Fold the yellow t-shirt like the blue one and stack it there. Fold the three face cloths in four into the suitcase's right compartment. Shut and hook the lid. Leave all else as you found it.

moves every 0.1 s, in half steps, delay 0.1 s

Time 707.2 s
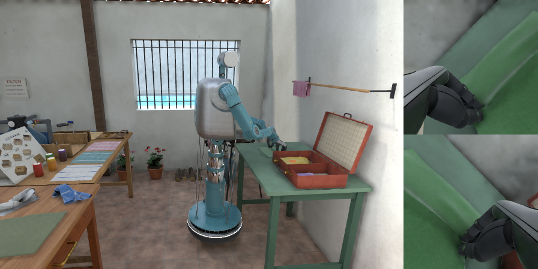C516 R651670687501600500600499509000t515536625i522551626m505550626e579610629 L647670737500600500400500492000t515465625i521450625m504450625e567603780

Rt503531486
Ri496481491 L500506500
hold
hold
R500508496
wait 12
R498504496 L500502502
R498502496 L500498502
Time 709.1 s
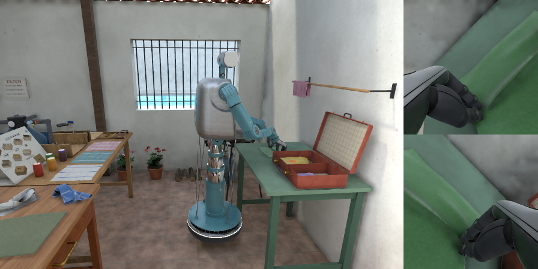C516 R651670687501600501600499509000t515537625i522551626m504550625e579610629 L647670737500600500400500491000t515464625i522451625m504449625e567603780

R500496498 L500494502
R500490498 L500488500
R500484498 L500482500
R500478500 L500478500
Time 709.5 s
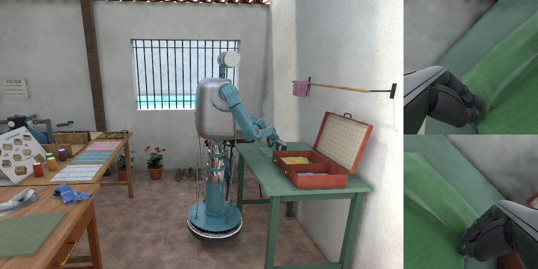C516 R651669686500600500600500509000t515537625i522551626m504550625e579610629 L647669737500600500400500491000t515464625i522452625m504450625e567603781

R500472500 L500472500
R502468500 L500468500
R500466500 L500466500i498512494
R500466500 L502466500
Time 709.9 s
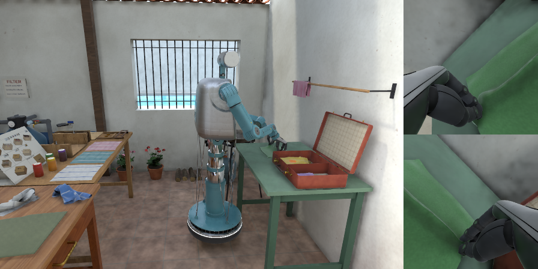C516 R651664686500600500600500509000t515537625i522551626m504550625e580609627 L647663737500600500400500491000t515461625i521457623m504449625e567602783

R500478500 L502478500
hold
hold
hold
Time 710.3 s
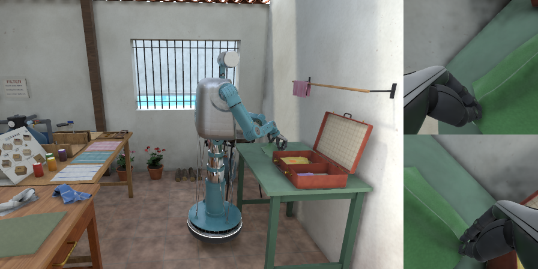C516 R651659686500600500600500509000t515537625i522551626m504550625e580609627 L647658737500600500400500491000t514461625i520456624m504449625e568601784

R502486502 L500486500
R504470501 L502474500
R504464500 L504468501
R504464500498502500500 L504468501
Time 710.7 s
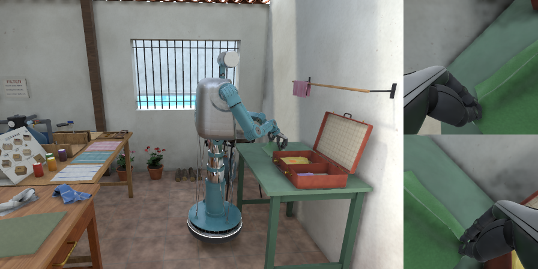C516 R652655686500600500600500509000t515537625i522551626m504550625e581608627 L647655737500600500400500491000t514461625i520456624m504449625e568600784

R508462501500502498500 L508464501500500498500
R512460503501500496500 L512460503500500496500
R514460502499500494500 L514458502501500494500e511486509
R514460502499500492500 L514460502501500494500e513486508
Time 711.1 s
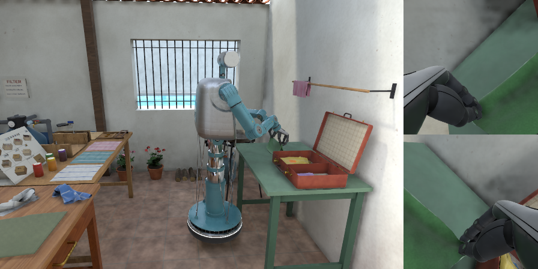C516 R654647686502600500600498509000t515537625i522551626m504550625e583607627 L649647738502600500400502491000t514461625i520456624m504449625e569599786

R516464502501500492500 L518464502501500492500e511488505
R520466502501500492500 L520466502501500492500
R523468503501500492500e516488498 L522466501501500490500
R523470503501500490500 L521470504501500490500
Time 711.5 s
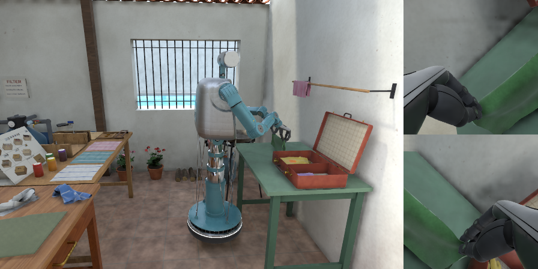C516 R658639687508600500599492509000t515537625i522551626m504550625e585605627 L653639738508600501401508491000t514461625i520455624m504449625e572596787

R520476502501500492500 L521476504501500492500
R518480502501500492500 L521482504501500492500
R518484502501500492500 L518486502501500492500
R518486502501500494500 L516486502501500494500
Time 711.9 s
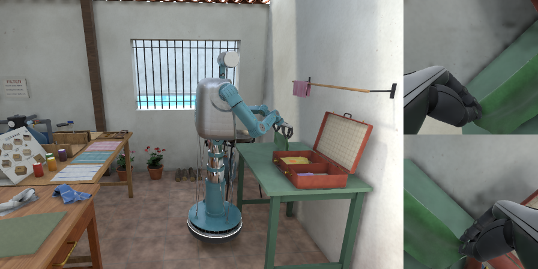C516 R662634687515599501599485509000t515537625i522551626m504550625e588604627 L658634738515599501401515491000t514461625i520455624m504449625e573595787

L512490501
R504498501500500498500 L504498500500500498500
hold
hold
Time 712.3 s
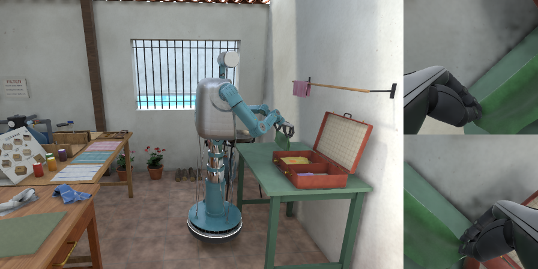C516 R665633688517599501598483509000t515537625i522551626m504550625e589603627 L660633739517599501402517491000t514461625i520455624m504449625e574594786

L500500500
hold
hold
hold
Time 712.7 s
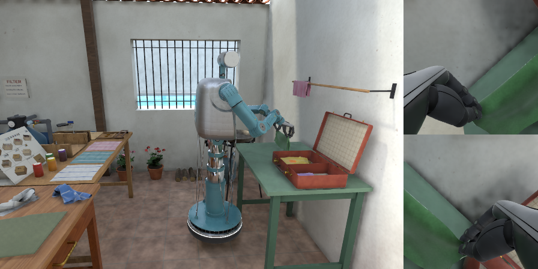C516 R665633688517599501598483509000t515537625i522551626m504550625e589603627 L660633739517598501402517491000t514461625i520455624m504449625e574595786

R498518498 L498518498
R494534499502500500500 L496536499
R492544497 L494544499
R492542497 L492540499
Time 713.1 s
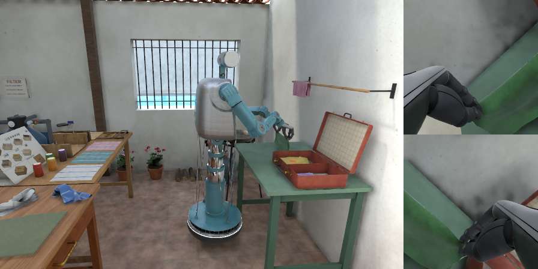C516 R664637687517598502598483508000t515537625i522551626m504550625e587604627 L659638738517599501402517491000t514461625i520455624m504449625e573596786

R484538498 L482538498
R471534497 L471534497
R467532496 L468532498
R467532496 L468530498e479508507
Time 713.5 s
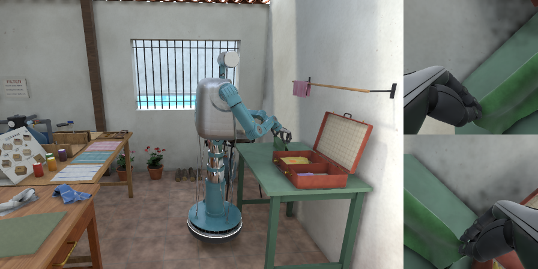C516 R659645687517598502598483508000t515537625i522551626m504550625e583607626 L655645738517599501402517491000t514461625i520455624m504449625e569599785

R467532496 L467532496e481508506
R467530496 L467532496
R463530496 L465528496
R461526497e478510485 L461524497
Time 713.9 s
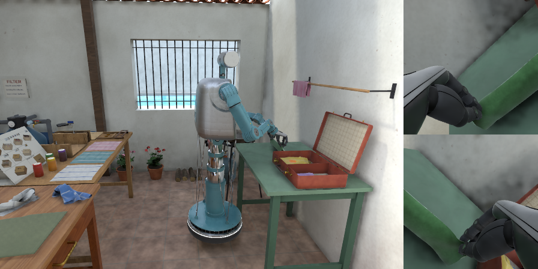C516 R652652686517598502598482508000t515537625i522551626m504550625e577610624 L648652737517598501402517491000t514461625i520455624m504449625e564601787

R461524497 L461524495
R461524495 L461526495
R461526495 L461526495
R461524497 L461524497
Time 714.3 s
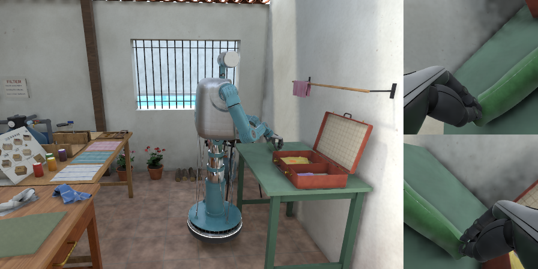C516 R644657685517598502598483508000t515537625i522551626m504550625e572613621 L640657737517598501402517491000t514461625i520455624m504449625e559604788

R461522497 L461520497
R461520497 L461520497
R461518495 L461520495
R461518495 L461518495e478504505
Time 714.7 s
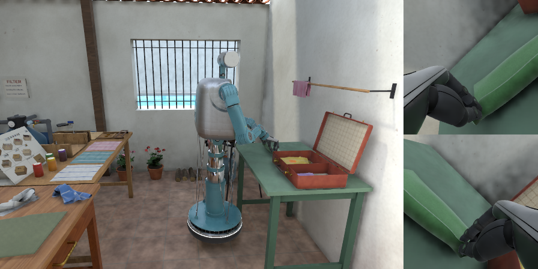C516 R636662685517598502598483508000t515537625i522551626m504550625e566615619 L631661736517598501402517491000t514461625i520455624m504449625e553606789

R461518497 L461518497e479502507
R463518496 L461518497
R461518497 L461516495
R459516495 L459516495
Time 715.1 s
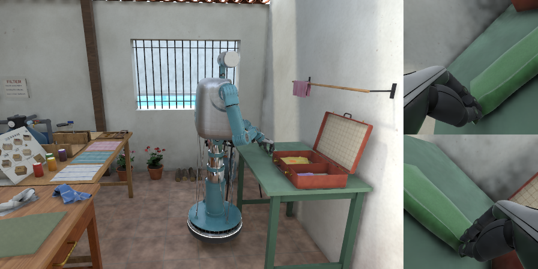C516 R628665684517598502598482508000t515537625i522551626m504550625e560616617 L623665735517598501402517491000t514461625i520455624m504449625e547607790

R459516495e478502487 L457516495
R461516495 L461514497
R475510497 L475510497
hold
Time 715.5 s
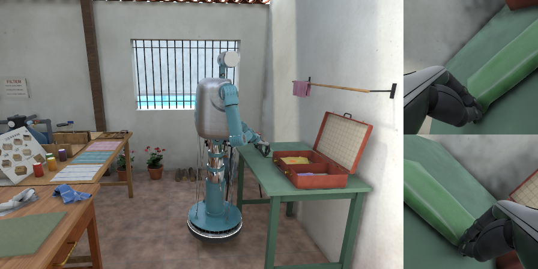C516 R619668683517598502598482508000t515537625i522551626m504550625e555617615 L615668734517598501402517491000t514461625i520455624m504449625e542608791

hold
hold
R498500500t503527489i497484493m500493496 L498500500t504475490i499511495m501508496
R494498501t501512495i499497498m500504499 L496498500t502490495i500497500m500498499
R492498499t499494499i499512500m500514500 L494498501t501508500i501484503m500489500
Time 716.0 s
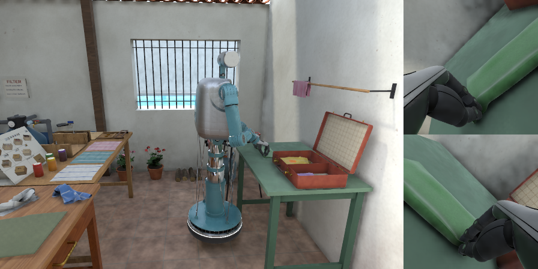C516 R619668683517598502598482508000t516537625i523551626m504550625e554617615 L614668734517598501402517491000t514461625i520455624m504449625e541608790

R494498499t499487500i497517500m500519501 L492498499t501516501i501477502m500484501
R494498499t500485500i498517500m500516500 L492498499t502516500i501476500m500486499
R494498499t500491500i499510499m500508500 L494498499t500509500i500480497m500489499
R494498499t500497500i500503499m500502500 L494498499t500502500i500485497
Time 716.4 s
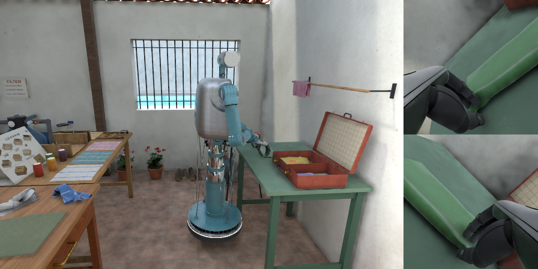C516 R617668683517598502598483508025t515527625i521567626m504568625e553617614 L613668734517599501402517491024t515474625i521438626m504432626e540608791

R494498499 L494498499i500490498m500497499
R494498501 L494496499t500499500i500495499
R494498501t500501500 L494496499i500499501m500501500
R496498500 Li500502501m500502500
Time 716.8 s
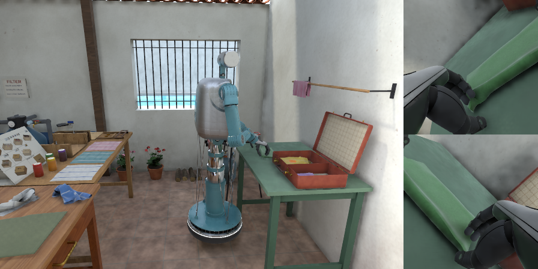C516 R616668683517598502598483508031t515524625i521570625m504570625e552617614 L611667734517599501402517491037t515476625i521423623m504426624e539608791

Li500504502m500503500
Li500504501m500504500
Li500505501
Li500504501
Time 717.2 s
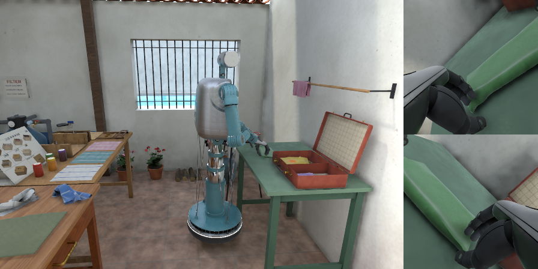C516 R616667683517598502598483508030t515524624i521570625m504570625e552617614 L611667734517599501402517491033t515476624i521426625m504429625e539608791

hold
R498482498 L498484500
R496454499 L496456500i500501500e506490515
R496450499498492502500 L502450502502508502500e515482522
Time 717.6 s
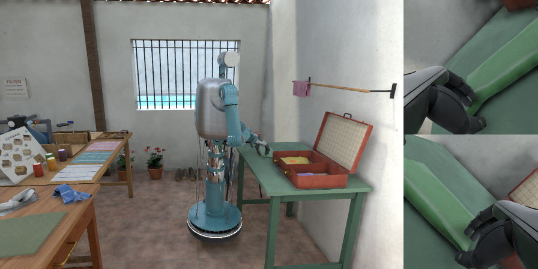C516 R615666683517598502598483508030t515524624i521570625m504570625e552617613 L611666734517599501402517491030t515476625i521430626m504430625e539608792

R502464502497478504500 L514466502503520506500e525476527
R506478501497470506500 L524480501501528508500
R506482501497468508500 L528482501501532508500
R504482503497468508500 L526482501503532508500
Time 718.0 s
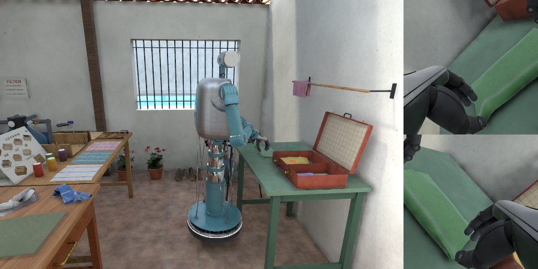C516 R615658683515599502597485521030t515525624i521570625m504570625e555615609 L613658734514599501401514504030t515475625i521431626m504430625e543603797

R506482503497470506500 L525482503503532508500
R506482503497470506500 L525482503501532508500
R506482501497468508500 L526482501501530510500
R506482503497468508500 L526482501501530510500
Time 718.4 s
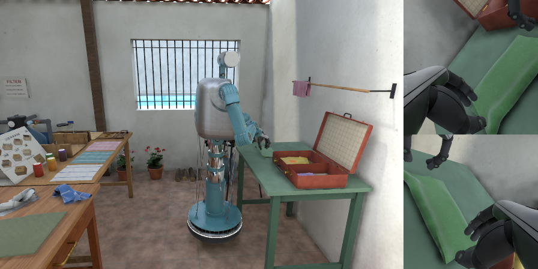C516 R616654684509600502590491543030t515525624i521570625m504570625e563611604 L618654734509600500404509527030t515475625i521431626m504430625e551596802

R506484501497468508500 L526482501501532508500
R504482503497468508500e546470482 L526482501501532508500
R506482503497470506500 L526482501501530508500
R506486501497478504500 L520486500501522506500
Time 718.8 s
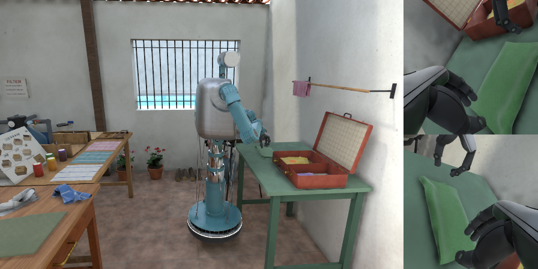C516 R617650684503600501577497563030t515525624i521570625m504570625e572606600 L624651734503600500413502548030t515475625i521431626m504430625e559589804

R502494500499490504500
L500498500
hold
Rt500501500i500501500m500499500 L500500500
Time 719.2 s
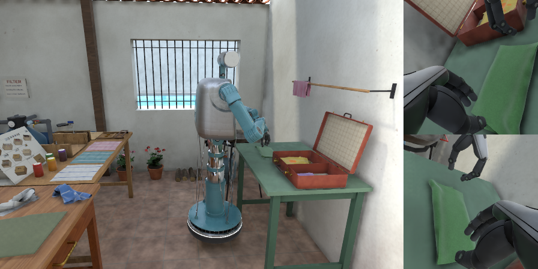C516 R618649684500600500571500571030t515525624i521570625m504570625e576603598 L626649734500600501418500557030t515475625i521431626m504430625e563586805

R500506500t500505500i500496500m500495500 L508508499500494500500
R500516498m500495500 L518518498500482500500
R500524498t500505500m500495500 L526524497498474500500
R500526498t500504500i500496500m500495500 L528526499500470500500
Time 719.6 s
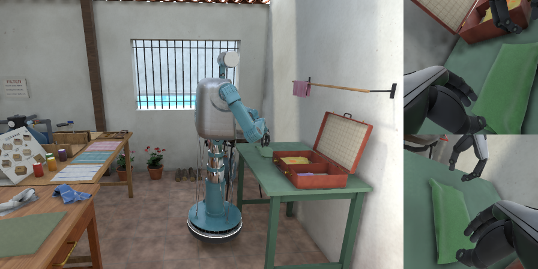C516 R618650684500600500571500570023t515528625i521567625m504566625e575603599 L628651734500600500415500552030t515475625i521431626m504430625e563588803

R500524500t500504500i500496500m500495500 L528526499500470500500e508524471
R500522500t500504500i500496500m500495500 L528526497500470498500e510522470
R500524498500498498500t500505500i500496500m500495500 L528526497500472498500e508526467
R500524498t499505500i500496500m500495500 L526526497500472500500
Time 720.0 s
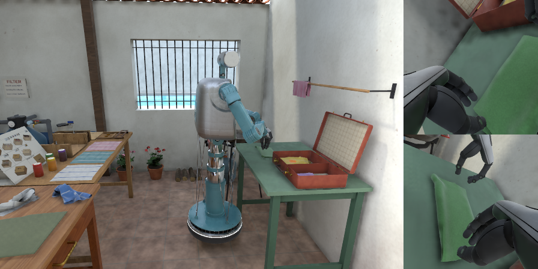C516 R618655684500600500571500570013t516533625i521563625m504560626e574604599 L634656733500600500405500532030t515475625i521431626m504430625e565593797

R500528498500500500500t499505500i500496500m500494500 L524530497500474500500
R500534500t500505500i500496500m500494500 L516536498500478500500
R500540500t500505500i500496500 L512542499500482500500
R500540500t500504499i500495500 L512542499502484498500
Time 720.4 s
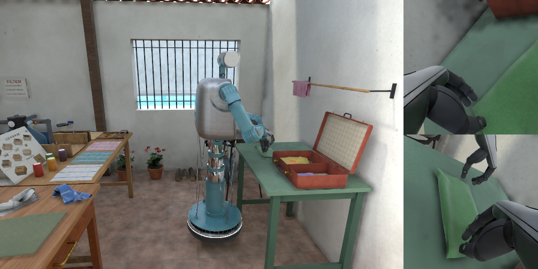C516 R618662684500600500571500571001t515539625i521558625m504553626e572606600 L638663733499600499401499514030t515475625i521431626m504430625e566599789

R500530498t500503500i500495500 L508532497502488498500
Ri500495500
Rt501507497i499496498m500496498 L500502500
Rt502518493i499490495m501492497
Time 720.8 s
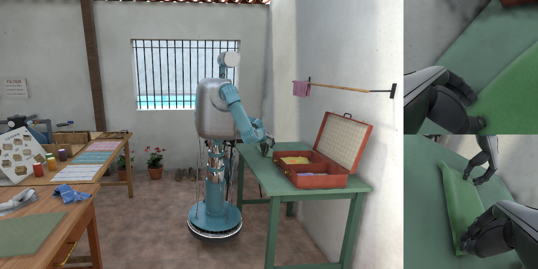C516 R618668683500600500571500571000t515542625i521553626m504551626e571607601 L640669732500600500400500506030t515476624i521431626m504430625e565602784

Rt503527487i498484492m501490495
Rt503526487m501491495
R500502500t503525488
hold
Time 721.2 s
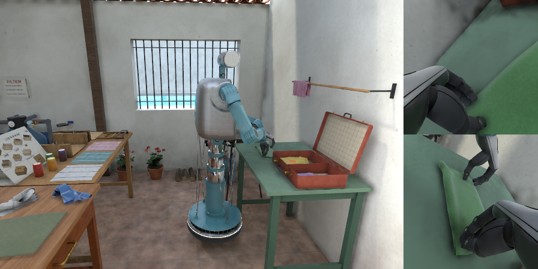C516 R618667683500600500571500571000t516547623i524551625m505548625e571607601 L640669732500600500400500506030t515475624i521431626m504430625e565602784

R500504500
R500504500
R500504500
hold
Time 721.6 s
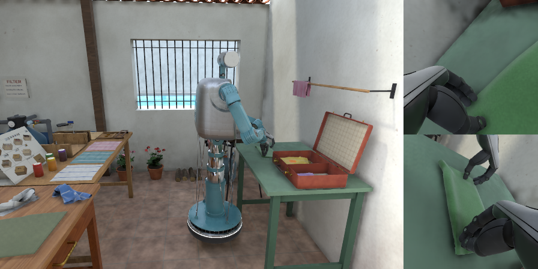C516 R618668683500600500571500571000t516547623i525551625m506548625e571607601 L640669732500600500400500506030t515475624i521431626m504430625e565602784

R500504500 Lt501501500
hold
hold
Lt500501500
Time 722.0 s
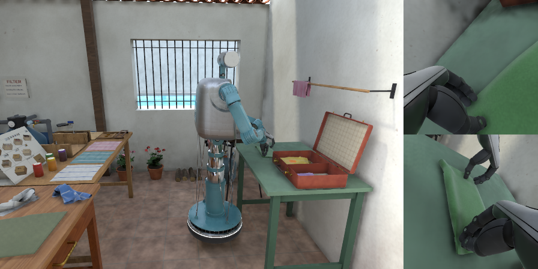C516 R618669683500600500571500571000t516547623i525551625m506548625e571607601 L640669732500600500400500506030t515476624i521431626m504430625e565602784

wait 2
R500502500 L500502500
hold
R500502500 L500504500
R500502500 L500504500
R500504500 L500504500
hold
L500504500t499500500
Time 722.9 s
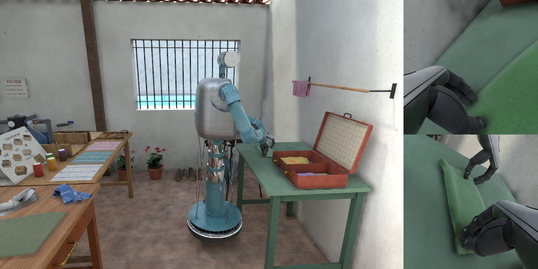C516 R618669683500600500571500571000t516547623i525551625m506548625e571607601 L640669732500600500400500506030t515476624i521431626m504430625e565603784

hold
hold
R502504500
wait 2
Lt500498500i500503500m500501501
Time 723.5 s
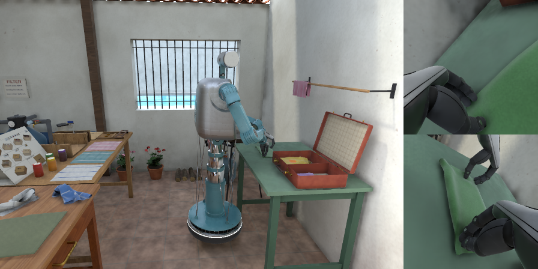C516 R618670683500600500571500571000t516547623i525551625m506548625e571607601 L640670732500600500400500506030t515476624i521431626m504430625e565603784

L498502500t500495500i500506500m500504501
L496504500m500505500
L496504502t501495500i500506500m500506500
L496504502t501495500i500506500m500506500
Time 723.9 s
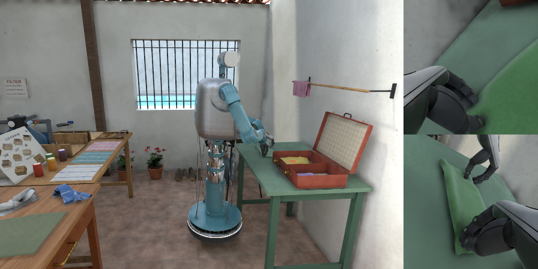C516 R618670683500600500571500571000t516547623i525551625m506548625e571607601 L640670732500600500400500506023t514473624i521436626m504435625e565603784

L494504503t501495500i500506500m500505500
L494504501t500495500i500506500m500506500
L496504500t500495500i500507500m500506500
L496504500t500495500i500507500m500506500
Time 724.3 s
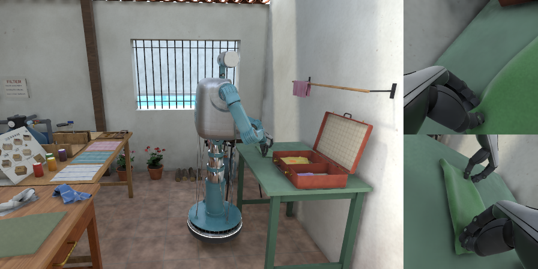C516 R618670683500600500571500571000t516547623i525551625m506548625e571607601 L638670732500600500400500506011t515468625i521443626m504442626e564603785

L494504501t500494500i500508499m500506500
L494506501t500493500i500508498m500506500
L496506502t500492499m500507499
Li499506498m500503498
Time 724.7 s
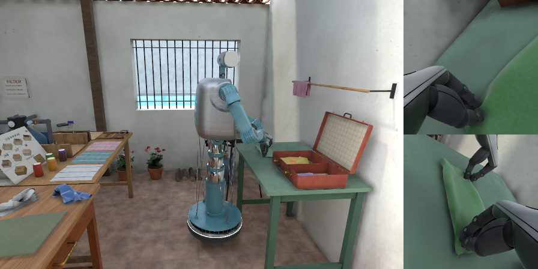C516 R618670683500600500571500571000t516547623i525551625m506548625e571607601 L638669732500600500400500506003t515466626i522448626m504447627e564603785

Lt502481494i498513495m501507496
L498504500t503472488i497520491m501510494
Lt503468485i497522489m501511494
Lt503469486
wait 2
L498492500
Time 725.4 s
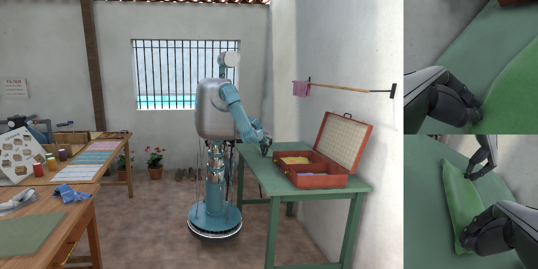C516 R618670683500600500571500571000t516547623i525551625m506548625e571607601 L637669732500600500400500506000t515463625i521449626m504449626e563603785

L494484499
L488480497
R500502500 L481480496
L477478495
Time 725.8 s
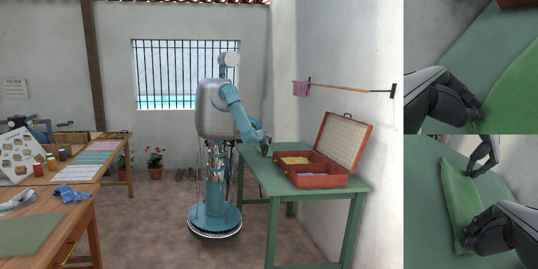C516 R618670683500600500571500571000t516547623i525551625m506548625e571607601 L636666732500600500400500506000t515463625i521449626m504449626e563603787

L477478495500498502500
R500504500 L479482496500496502500
L479486495500494500500
L479486495500494500500
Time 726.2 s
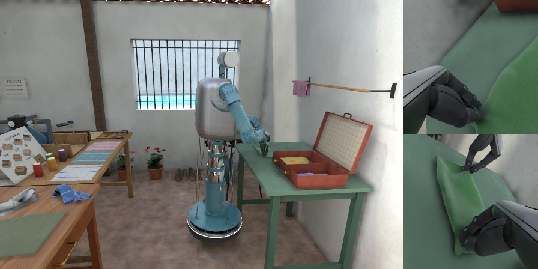C516 R618670683500600500571500571000t516547623i525551625m506548625e571607601 L631662731500600500400500504000t515463625i521449626m504449626e560602789

R500502500 L479486495500494500500
L479486495500494500500
L479488495500494500500
L477490493500492500500
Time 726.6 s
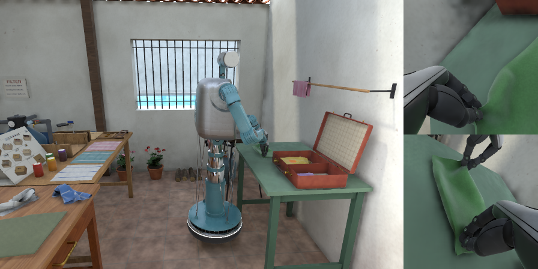C516 R618670683500600500571500571000t516548623i525551625m506548625e571607601 L626659730500600500400500499000t515463625i521449626m504449626e558603789

L475492493500492500500
L475490491500490500500
L477492493500490502500
L487494496
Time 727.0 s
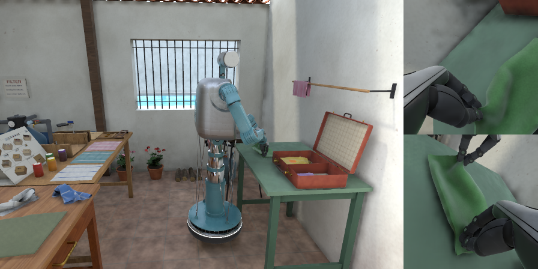C516 R618670683500600500571500571000t516548623i525551625m506547625e571607601 L621657729500600500400500493000t515463625i521449626m504449626e555605789

L496498499
hold
L500502500500500500500
hold
